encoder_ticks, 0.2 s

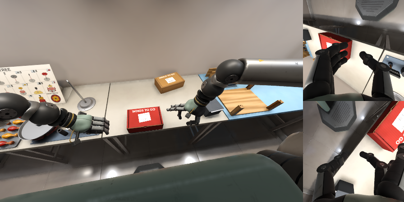R joints 119 65 -122 137 -66 11 119, 358 -230 168, -5 23 -97, 75 65 12, 30, tips 0 -25 145, 23 102 129, 0 23 147, -23 99 132. L joints 72 79 -75 136 -64 11 61, 366 203 168, 3 -51 -86, -3 86 -51, 29, tips 0 25 145, 23 -22 146, 0 -23 146, -23 -23 146. Torso joints 746. Base. Head -9 52. Camera 128 -11 666, 61 -9 -79, -15 -99 0
3398,2792,661,3609,1296,2178,3399,30,0,-25,145,23,102,129,0,23,147,-23,99,132,2867,2949,1194,3600,1322,2172,2738,29,0,25,145,23,-22,146,0,-23,146,-23,-23,146,746,0,0,2048,1950,2636

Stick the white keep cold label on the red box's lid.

done
